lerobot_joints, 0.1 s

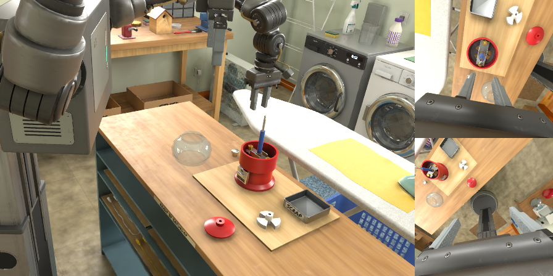R joints 161 9 -124 114 -40 56 -161, 379 -77 579, 0 0 -100, 0 -100 0, 110. L joints 107 30 -117 87 -73 15 86, 583 284 297, 0 0 -100, -86 -50 0, 37. Torso joints 869. Base. Camera 283 -896 828, 11 87 -49, 99 -7 8
{"right_j1.pos": 160.6, "right_j2.pos": 9.0, "right_j3.pos": -123.7, "right_j4.pos": 113.5, "right_j5.pos": -39.9, "right_j6.pos": 56.0, "right_j7.pos": -160.6, "right_grip.pos": 100, "left_j1.pos": 106.7, "left_j2.pos": 30.1, "left_j3.pos": -116.9, "left_j4.pos": 86.5, "left_j5.pos": -72.7, "left_j6.pos": 15.4, "left_j7.pos": 85.6, "left_grip.pos": 34, "t1.pos": 868.8, "forward.pos": 0.0, "left.pos": 0.0, "turn_left.pos": 0.0}

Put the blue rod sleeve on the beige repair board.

{"right_j1.pos": 160.6, "right_j2.pos": 9.0, "right_j3.pos": -123.7, "right_j4.pos": 113.5, "right_j5.pos": -39.9, "right_j6.pos": 56.0, "right_j7.pos": -160.6, "right_grip.pos": 100, "left_j1.pos": 105.6, "left_j2.pos": 27.6, "left_j3.pos": -117.1, "left_j4.pos": 82.4, "left_j5.pos": -72.3, "left_j6.pos": 15.9, "left_j7.pos": 84.2, "left_grip.pos": 34, "t1.pos": 868.8, "forward.pos": -0.1, "left.pos": 0.0, "turn_left.pos": 0.0}
